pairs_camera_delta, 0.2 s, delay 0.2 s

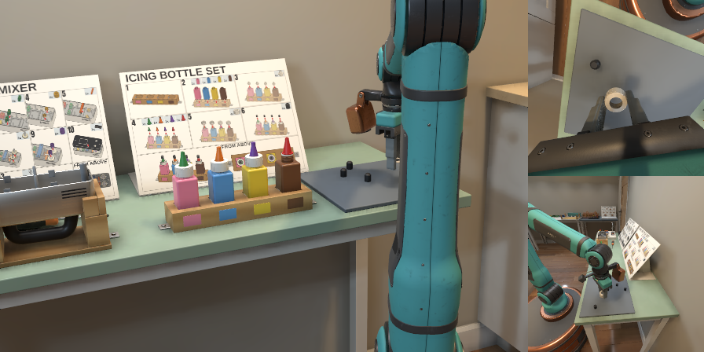R 302 -33 1524, 4 95 31, -62 27 -74, 35. Camera 506, -4 -95 -31

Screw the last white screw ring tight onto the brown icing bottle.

position x=-107 y=-53 z=-69 rotation rx=-1.9 ry=-46.0 rz=-14.8 grip=-10
